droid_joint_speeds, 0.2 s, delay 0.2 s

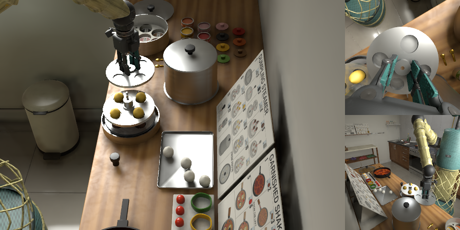R joints 123 7 31 94 -44 -44 -71, 777 -16 130, 0 1 -100, 88 47 0, 35. Torso joints 743. Camera 621 -1546 1348, 14 70 -70, 97 -24 -5

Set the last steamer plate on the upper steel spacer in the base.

[0.21, 0.23, -0.06, 0.19, -0.01, -0.06, -0.12, 1.00, 0.000]
